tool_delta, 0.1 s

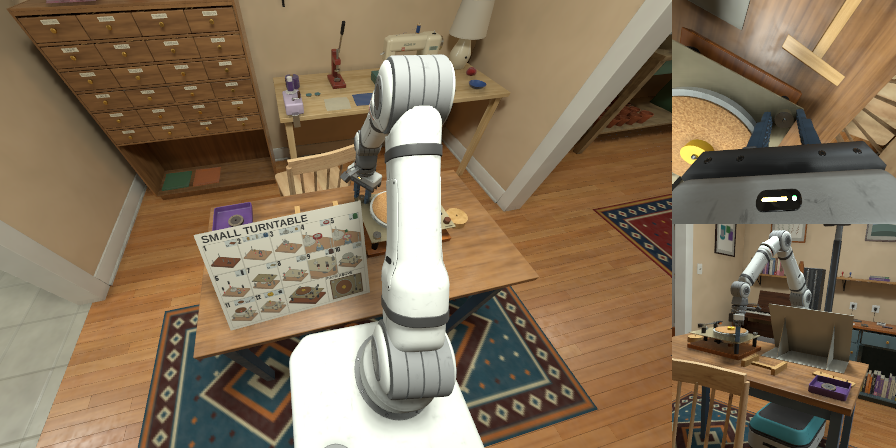R 93 643 636, 0 100 0, -74 0 68, 35. Base. Head -11 51. Camera 1546, 0 78 62, 100 0 0

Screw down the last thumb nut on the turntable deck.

R500500499500500464482 B500500500
